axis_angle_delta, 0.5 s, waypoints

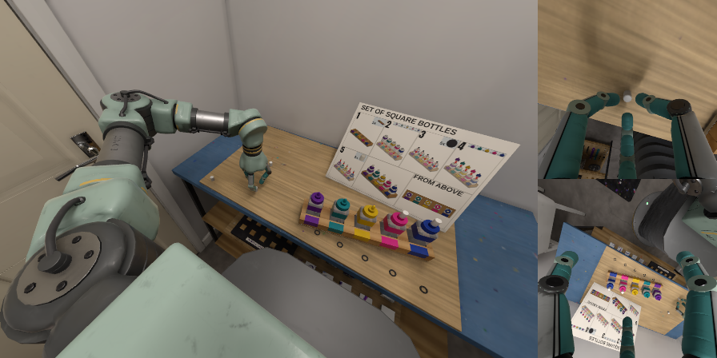R 269 -232 439, 0 0 -100, 0 100 0, 142, tips 0 -82 147, 71 41 147, -71 41 147. L 443 327 55, 0 0 -100, 78 -62 0, 27, tips 0 22 146, 18 -10 146, -19 -11 146. Base. Head 32 47. Camera 92 43 559, 57 37 -73, 54 -84 0

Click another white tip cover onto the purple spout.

right position: 0.0 0.0 0.0; rotation: 0.97 0.24 -0.08 0.1; thumb: 0.0 0.0 0.0; index: 0.0 0.0 0.0
left position: 0.1 0.0 -3.0; gripper: 2.8; thumb: 0.0 -0.1 0.0; index: 0.1 -0.1 0.0; middle: 0.0 0.0 0.0
base: 0.0 0.0 0.0
